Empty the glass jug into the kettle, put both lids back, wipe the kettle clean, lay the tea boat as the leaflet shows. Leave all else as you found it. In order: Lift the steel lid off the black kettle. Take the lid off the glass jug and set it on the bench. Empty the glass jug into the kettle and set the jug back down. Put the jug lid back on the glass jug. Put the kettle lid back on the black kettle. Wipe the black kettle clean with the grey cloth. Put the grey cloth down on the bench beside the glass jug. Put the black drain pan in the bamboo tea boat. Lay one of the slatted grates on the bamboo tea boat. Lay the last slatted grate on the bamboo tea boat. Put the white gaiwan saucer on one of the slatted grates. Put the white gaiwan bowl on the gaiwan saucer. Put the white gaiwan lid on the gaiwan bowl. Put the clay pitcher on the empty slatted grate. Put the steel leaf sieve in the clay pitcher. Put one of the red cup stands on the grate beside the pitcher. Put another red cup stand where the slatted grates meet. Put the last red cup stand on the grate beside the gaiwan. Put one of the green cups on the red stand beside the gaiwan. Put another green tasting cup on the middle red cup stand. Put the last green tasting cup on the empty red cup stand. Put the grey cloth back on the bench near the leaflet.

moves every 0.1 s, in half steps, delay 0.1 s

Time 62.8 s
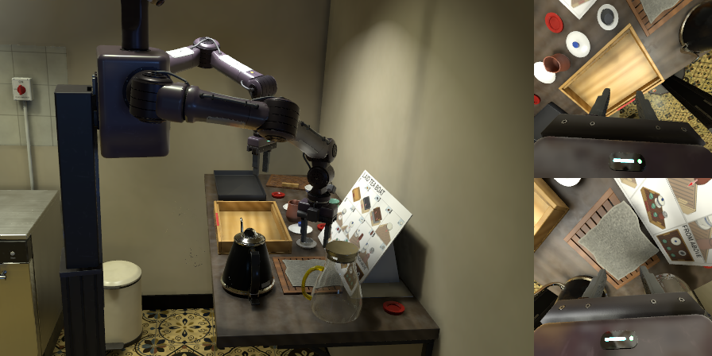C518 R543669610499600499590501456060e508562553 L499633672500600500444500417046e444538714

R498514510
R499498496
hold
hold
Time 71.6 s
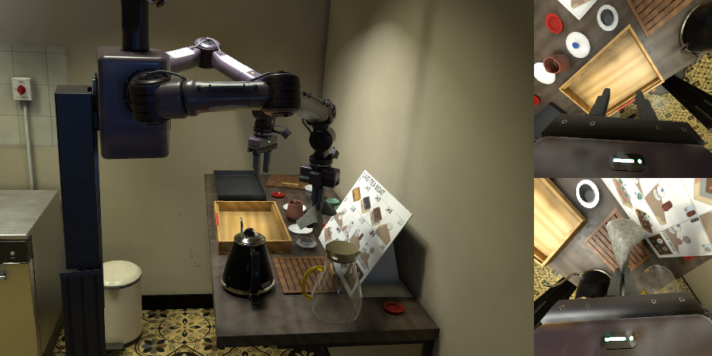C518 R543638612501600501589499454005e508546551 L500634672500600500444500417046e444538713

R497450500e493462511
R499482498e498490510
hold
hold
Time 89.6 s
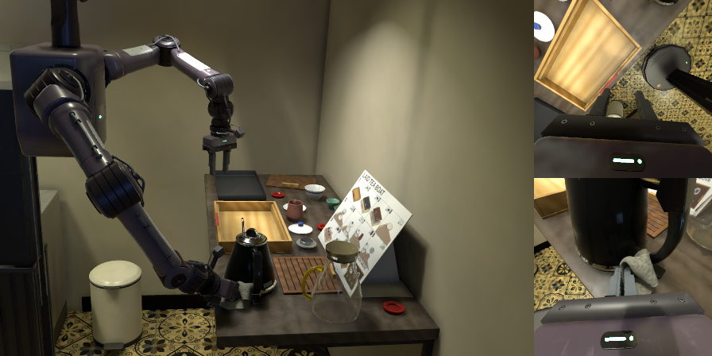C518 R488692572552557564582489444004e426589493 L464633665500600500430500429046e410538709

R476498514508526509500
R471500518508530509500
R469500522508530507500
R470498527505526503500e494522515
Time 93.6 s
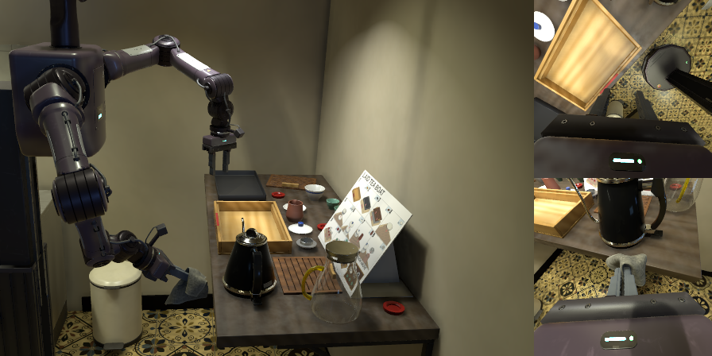C518 R454679569571557541551500414004e413590483 L464633665500600500430500429046e410538708

hold
hold
hold
hold
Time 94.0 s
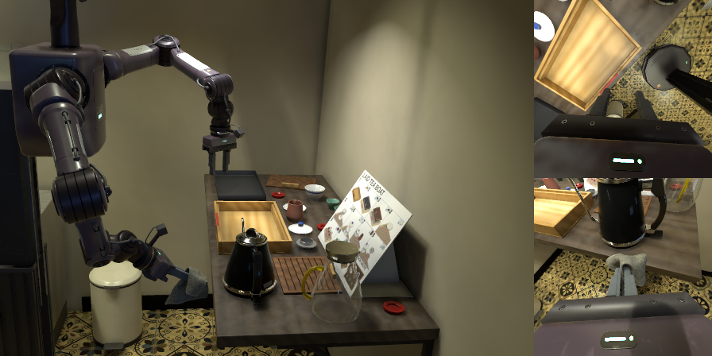C518 R454679569571557541551500414004e413590483 L464633665500600500430500429046e410538708

hold
hold
R499454498
R505416493496498501500
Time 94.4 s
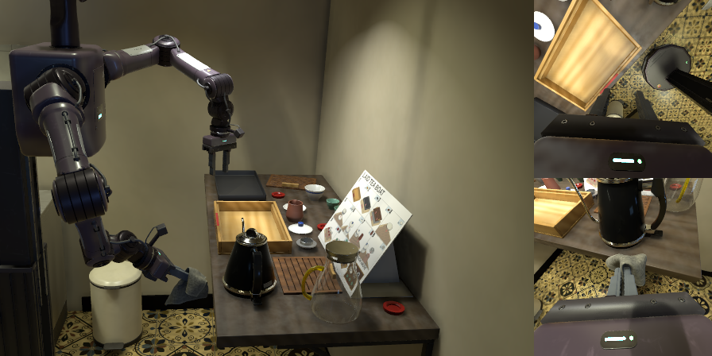C518 R454678569570558541551500414004e413590483 L464633665500600500430500429046e410538708

R524434473482490507500
R544470452470482514500
R557498444464478519500e503422475
R563514441462476520500
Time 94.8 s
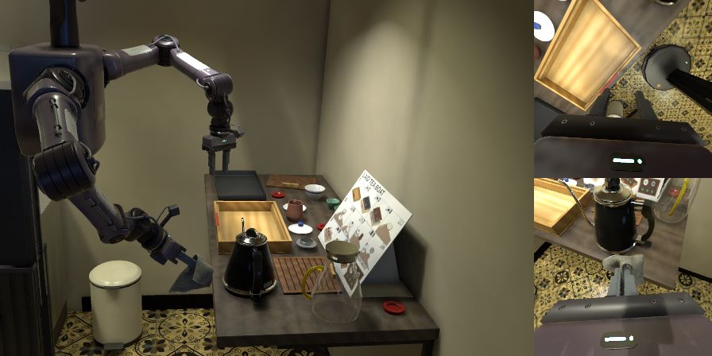C518 R461666561563568537558491419004e410575474 L464633665500600500430500429046e410538708

R571518445460474524500
R576518451460470527500
R583516459459466528500
R589518470458464531500
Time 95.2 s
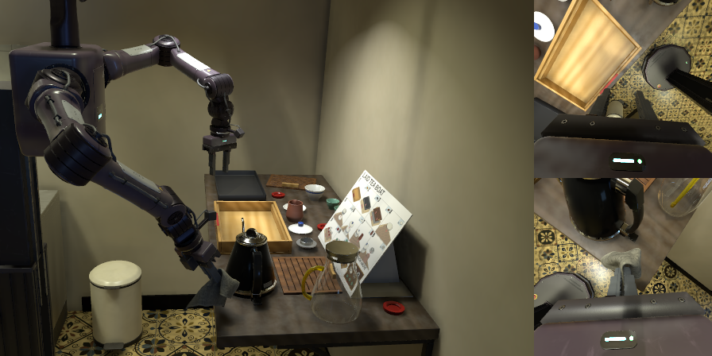C518 R477670550542587526577482438004e416567475 L464633665500600500430500429046e410538708

R591516483461462534500
R586512498468466533500e608502616
R577510507474468531500e597500630
R564518510479472525500e580508635
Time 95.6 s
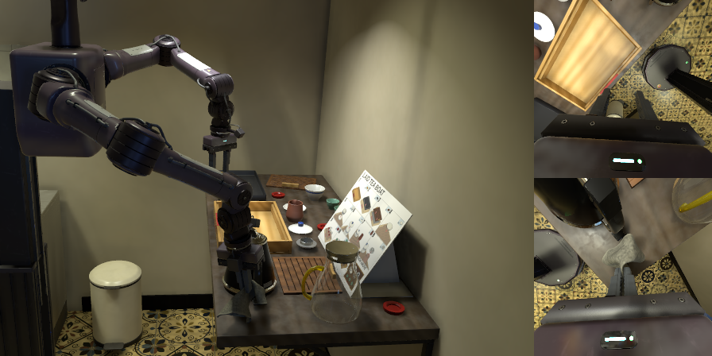C518 R497674547514599509593490465004e438567493 L464633665500600500430500429046e410538709

R551528513485478520500
R530536509490486513500
R511540504
R507540497
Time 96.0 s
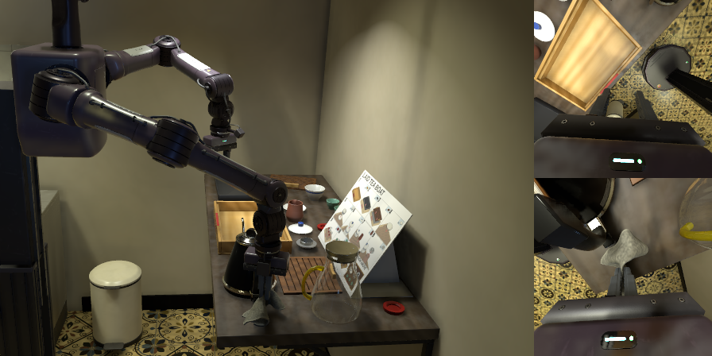C518 R507681549499600500598501479004e450570519 L464633665500600500430500429046e410538709

R514534492
R522528492
R523528494
R518530491500502500500
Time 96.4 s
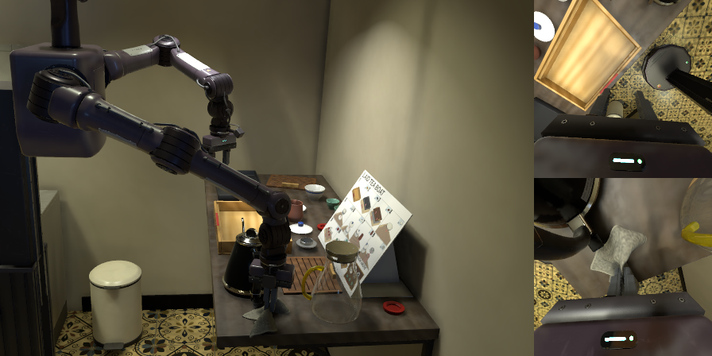C518 R512689547500600500598500479004e451577529 L464633665500600500430500429046e410538709

R522520495500500497500e474554595
R521506501499498496540e482530551
R506498498499500498500e494510512
hold
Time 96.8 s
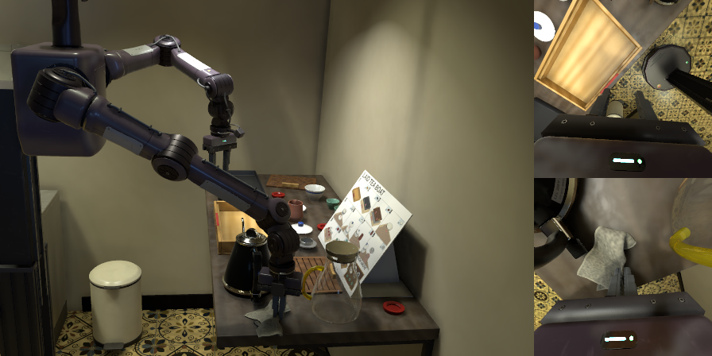C518 R517694547500600500598500480005e447586546 L464633666500600500430500429046e410538709

hold
hold
R493496498
hold
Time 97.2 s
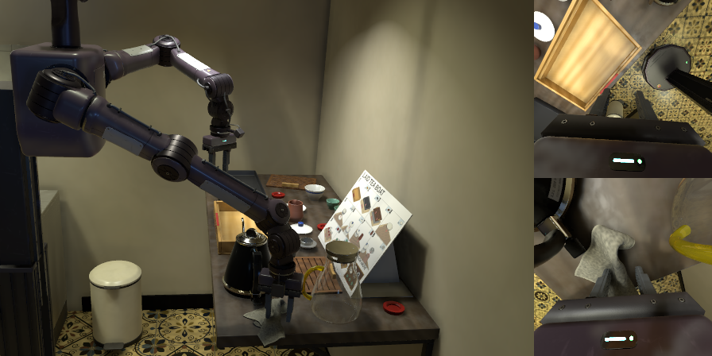C518 R517694547500600500598500479044e447586545 L464633665500600500430500429046e410538709

hold
hold
hold
hold
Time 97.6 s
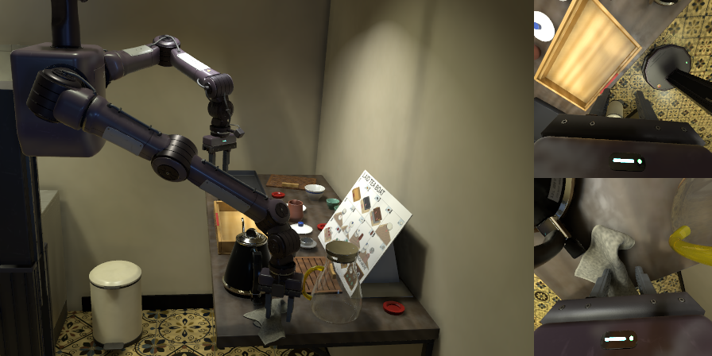C518 R517694547500600500598500479044e447587545 L464633665500600500430500429046e410538709

R492476496
R489454496
R489442496
R485442497501504502540
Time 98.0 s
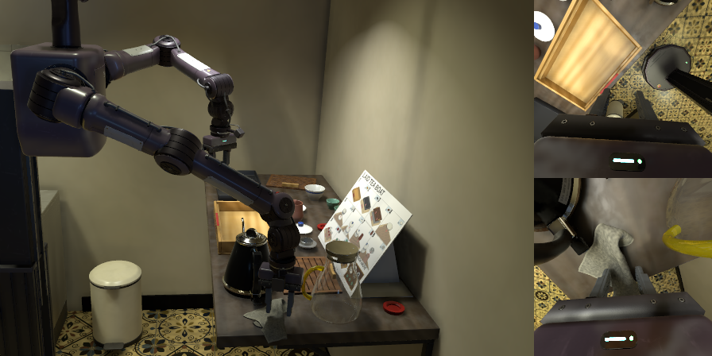C518 R517688547501600500598499479044e450581541 L464633665500600500430500429046e410538709

R470436501501526502540
R457428507500548500540
R453426509500556500540
R453432512501558502534
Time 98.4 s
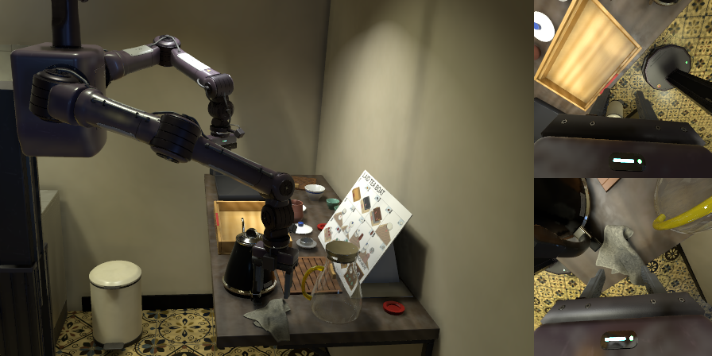C518 R511673547501600500590499456073e452568522 L464633665500600500430500429046e410538709

R453438512501560502500
R456442512500560503500
R456448512500560503500
R456450509500560500500
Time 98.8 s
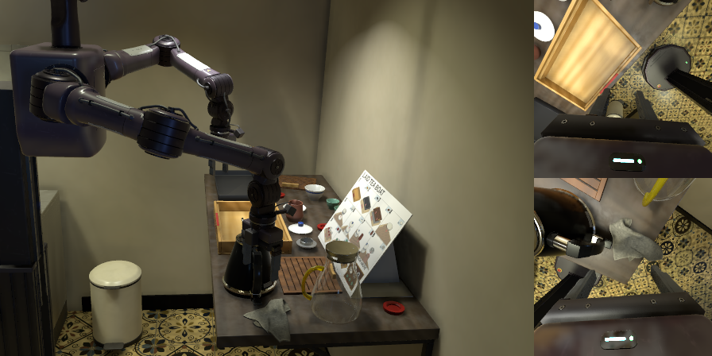C518 R502660550501600500561500421100e448563509 L464633665500600500430500429046e410538709

R456454509500560500500
R456458509501560502500e496474485
R456464509501560502500e500460490
R456466509500558500500e498460491
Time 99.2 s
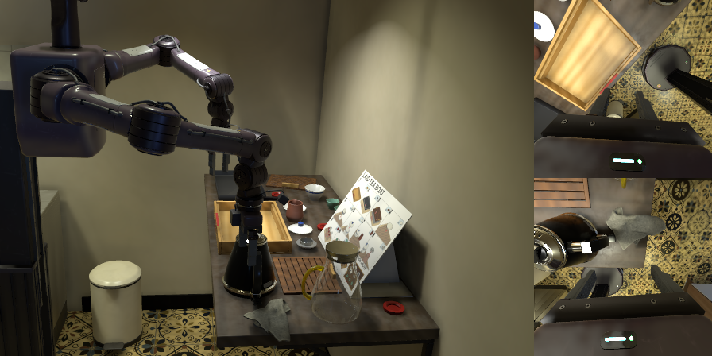C518 R493650552501600500520500402100e445559502 L464633665500600500430500429046e410538709

R455470511500558500500e498464494 Le506496495
R458474511500560500500e497462497
R456482509501560502500e497470497
R461482508501556502500e498478501
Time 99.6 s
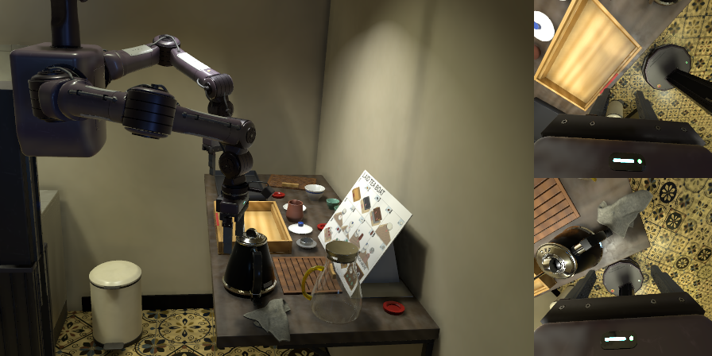C518 R484644555501600500475500403100e443550499 L464633665500600500430500429046e410538709

R475490504500534500500e501490504
R490496500500512500500
R497498500
hold
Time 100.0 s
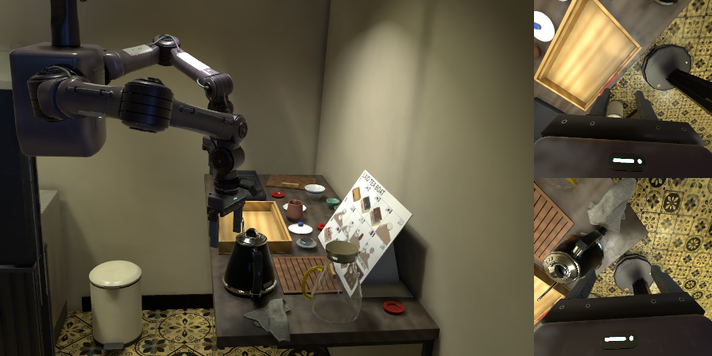C518 R480643556501600500455501411100e442547497 L464633665500600500430500429046e410538709

hold
B503503503
B508509509
B514516515
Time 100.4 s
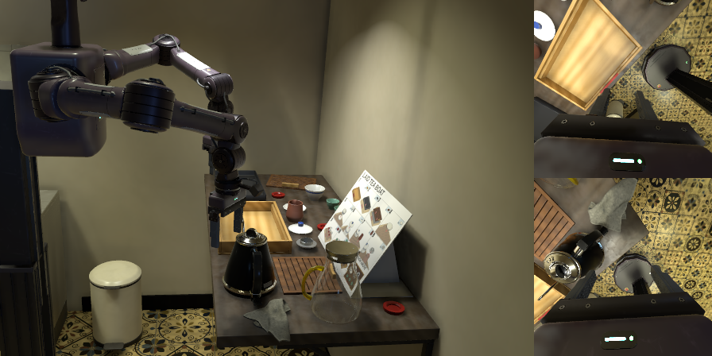C518 R481643557501600501455501411100e443547498 L464633666500600500430500428046e410538709

B520523521
B526529526
B531534531
B534538535
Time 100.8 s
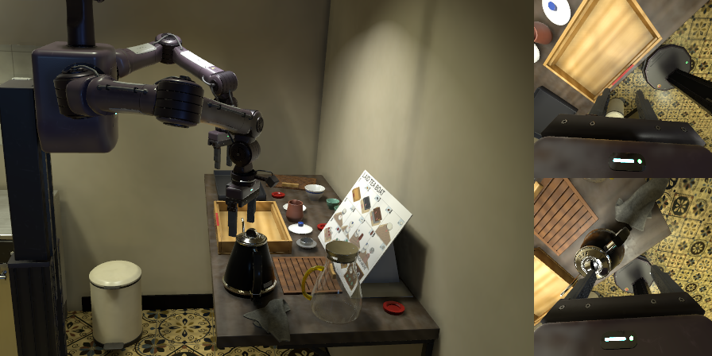C518 R491643578500600501462501408100e456547515 L467633686500600500435500424046e409538723

B537542539
B539546542
B541549545
B543550546
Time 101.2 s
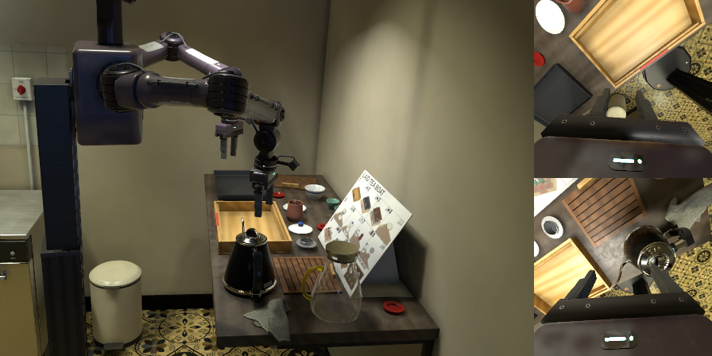C518 R505643617500600501473501404100e477547548 L468633721500600500445500416046e407538749

B544551547
B544551547
B543550546
B541548544
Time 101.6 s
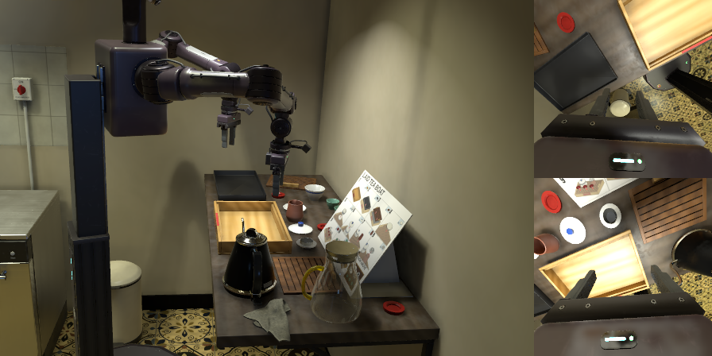C518 R515643665500600500488500401100e497547591 L463634762500600500458500409046e399538781

B538545541
B536541538
B532537534
B528532530
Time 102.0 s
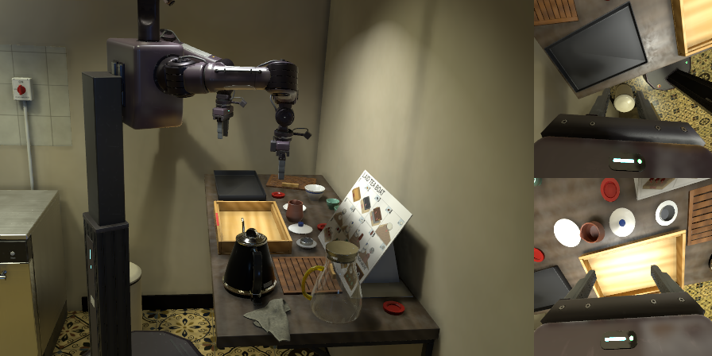C518 R518643706500600500500500400100e510547632 L454633796500600500470500405046e387538807

B523526524
B518520519
B512513513
B507507507
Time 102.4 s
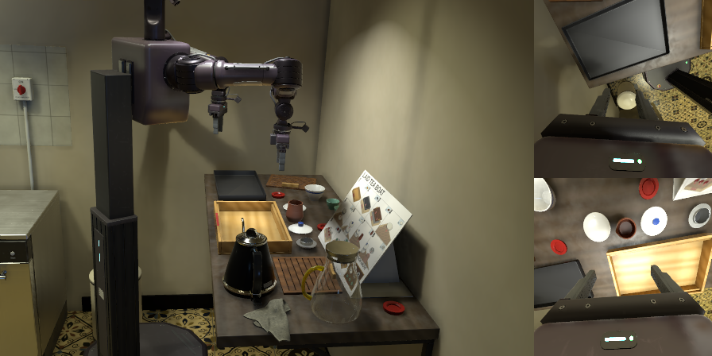C518 R517643729500600500507500400100e515547657 L447634815500600500476500403046e379538823

hold
hold
hold
hold
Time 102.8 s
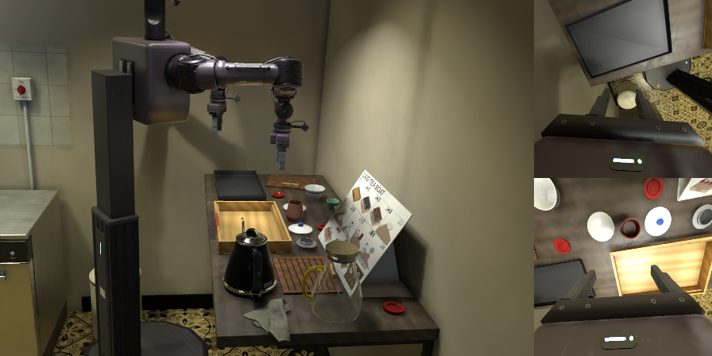C518 R517643731500600501508501400100e515547661 L447633816500600500477500403046e378538825

hold
hold
hold
hold
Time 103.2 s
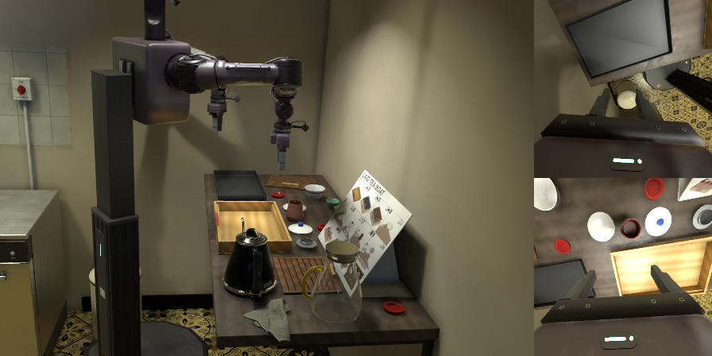C518 R517643731500600500508500400100e515547662 L447633816500600500477500403046e378538825

hold
hold
R475524536500498497500 L515538516501492494540
R449550574501496492500 L534576536500482490540
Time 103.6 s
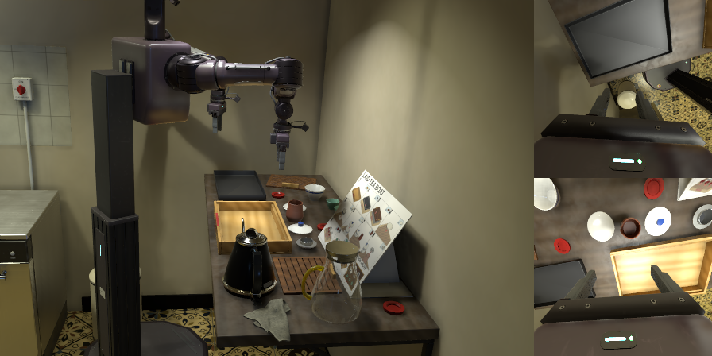C518 R517643732501600501507501400100e515547661 L447634816501600500478500403046e378538825

R437562591500496490500 L539594546500478490540
R437560591502496490500 L538592547498478488540
R438558586502496490500 L537590542500478487540
R437556581502496490500e461534605 L538586538501478489540
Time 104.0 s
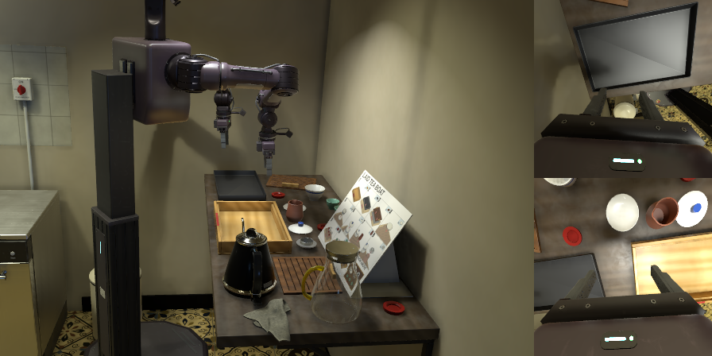C518 R504657752507600501511500401100e514555682 L456654826508600500494500400066e384548825

R439556580502494490500 L540586537501480489527
R441558580502494490500 L541588539502480486500
R441558583502496490500 L540590540502478486500
R441558583502496490500 L537582537501480489500
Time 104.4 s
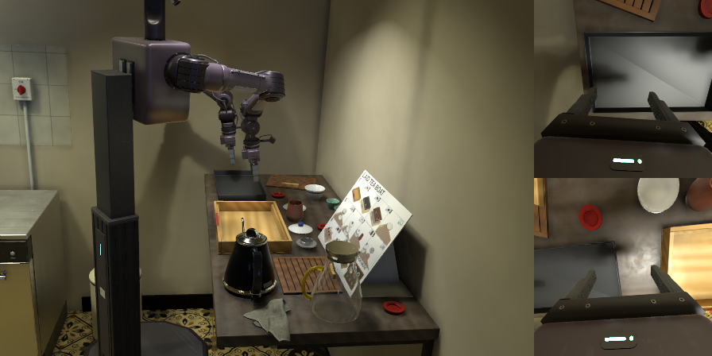C518 R491670770514599502515500401100e503563705 L465674835516599502510500400099e392560823

R440558584502496490500 L523550522501488492500
R445552578502496490500
R465528543
R488506510
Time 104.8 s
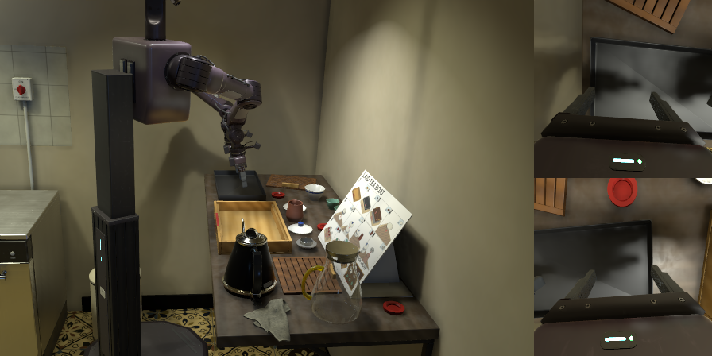C518 R479683789520598503517500402100e483574723 L470683840521598503517500401100e397569820

hold
hold
hold
hold
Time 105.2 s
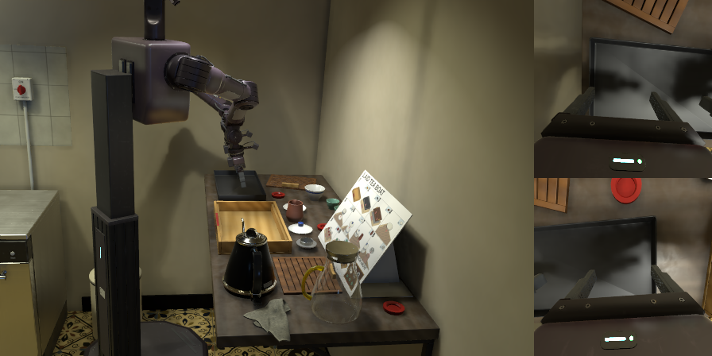C518 R479683789521598504517500402100e480576725 L470683839521598504517500401100e397569819

R492516496 L490518498
R488534494e477534500 L488536494
R491544495 L492542493
R498542494 L497540497
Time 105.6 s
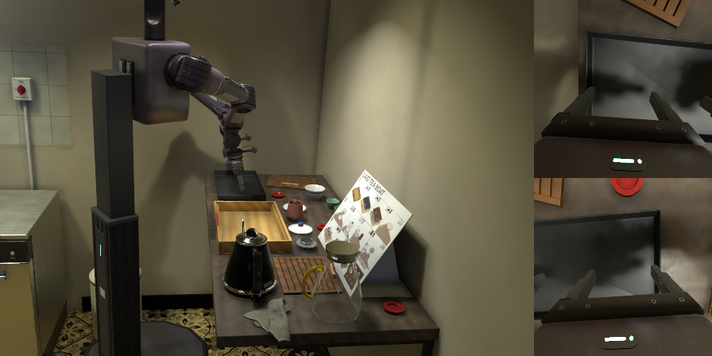C518 R477688789521598504517500402100e478579725 L468689840521598503517500401100e397572819

R501530494 L500530497
R501518494 L499518498
R501508494 L497506500
R498500491 L497500503
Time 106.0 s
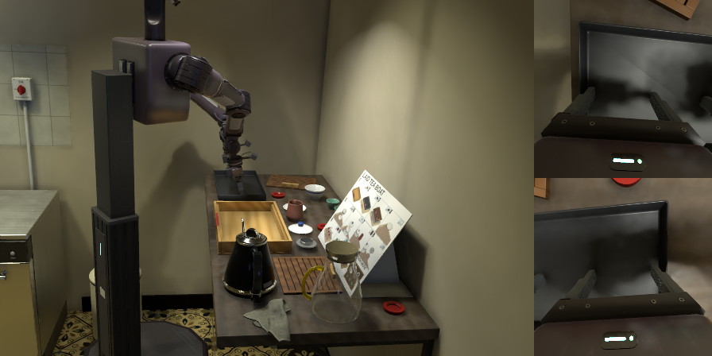C518 R477695788521598504517500402100e473584725 L468695840521598503517500401100e400577816

R501498482 L495496509
R504498476 L496496514
R506498475 L497496518
R506496475 L495496519
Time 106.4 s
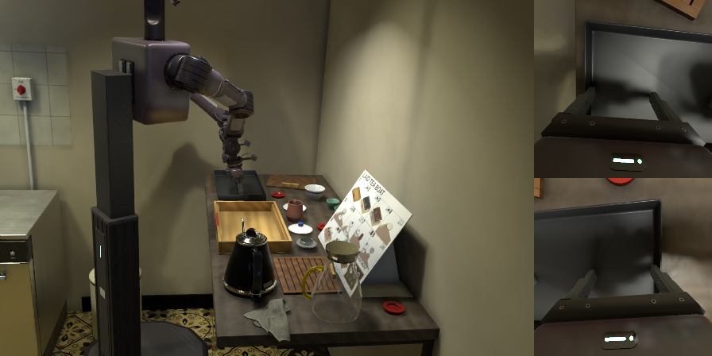C518 R477694786521598505517501402099e477584723 L468695842521598503517499401099e400577816

R506496475 L491494520
R505490478 L489486522
R505464478 L490460523504496502500
R505438478 L492432522
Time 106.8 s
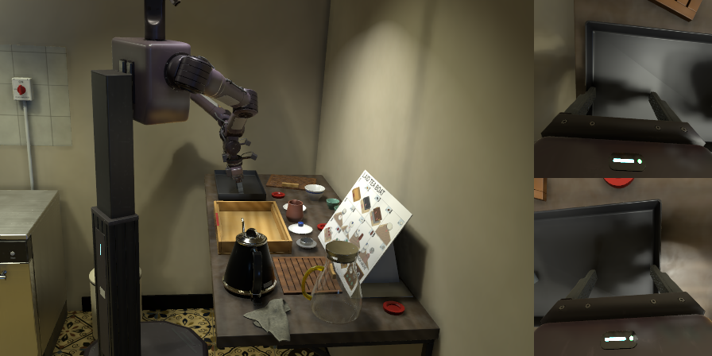C518 R477692785520598506518503402097e480583722 L468693842521598501516497401097e400577816

R507432471 L491422515
R509440460 L493430503e487456518
R513462433 L498454478e495468509
R517486409 L502476452
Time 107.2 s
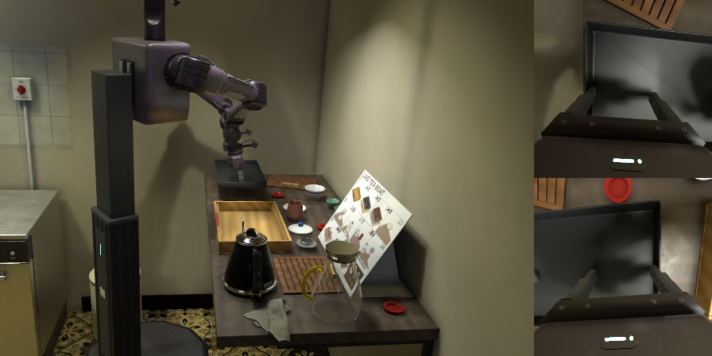C518 R478678783520598507518503402097e488575719 L469679839521598501516497401097e395567821

R520498394 L507490438
R519502390 L509494434
R518504388493502501500 L506496431506498501500
R516504389e541492439 L505496432
